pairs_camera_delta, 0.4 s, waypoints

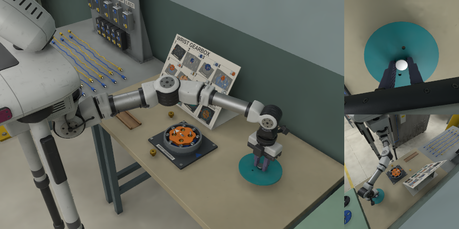R 324 186 1269, 2 79 61, 67 44 -59, 25. Base. Camera 998, -2 -79 -62

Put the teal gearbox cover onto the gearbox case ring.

position x=-123 y=-76 z=+44 rotation rx=+0.5 ry=+10.2 rz=+7.8 grip=-25 | base forward=+0 left=+0 turn_left=+0.0
